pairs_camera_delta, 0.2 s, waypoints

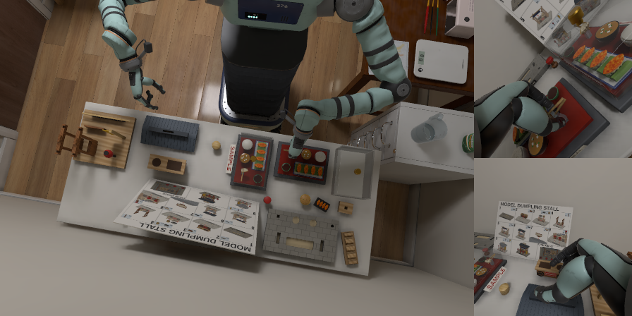R -245 -183 973, 62 34 70, -36 92 -13, 26, tips 13 12 104, 12 66 105, 5 36 62. L 200 -23 1150, 2 16 99, 19 -97 15, 0, tips 13 -31 104, 13 -49 105, 5 -37 55. Base. Camera 1184, 0 -14 -99

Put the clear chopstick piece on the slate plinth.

R: position x=+0 y=+0 z=+0 grip=+1 thumb thumb_x=+0 thumb_y=+0 thumb_z=+0 index index_x=+0 index_y=+0 index_z=+0 middle middle_x=+0 middle_y=+0 middle_z=+0 | L: position x=+0 y=+0 z=+1 rotation rx=+0.1 ry=+0.0 rz=+0.0 thumb thumb_x=+0 thumb_y=-4 thumb_z=-1 index index_x=+1 index_y=+3 index_z=-1 middle middle_x=+0 middle_y=+0 middle_z=+0 | base forward=+0 left=+0 turn_left=+0.0
